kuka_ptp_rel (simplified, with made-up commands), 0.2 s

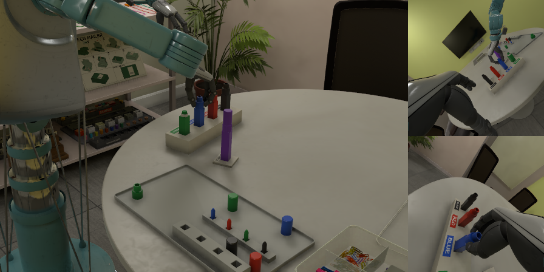R joints 61 50 -86 114 24 -74 87, 470 -217 122, -1 1 -100, 98 -20 -1, 20, tips 15 29 124, 22 64 125, 4 64 125. L joints 68 23 -52 56 100 -69 -64, 592 103 234, 4 -26 -97, -17 95 -26, 96, tips 15 12 123, 21 -106 124, 4 -106 125. Torso joints 352. Base. Camera -444 -1375 747, 56 69 -45, 78 -62 2

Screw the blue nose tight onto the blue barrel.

R: PTP_REL {A1 -0.84, A2 -6.56, A3 2.07, A4 -3.46, A5 0.85, A6 -15.05, A7 15.38}
R: GRIP(5.0)
L: PTP_REL {A1 0.01, A2 0.03, A3 -0.01, A4 0.11, A5 -0.03, A6 0.02, A7 0.09}
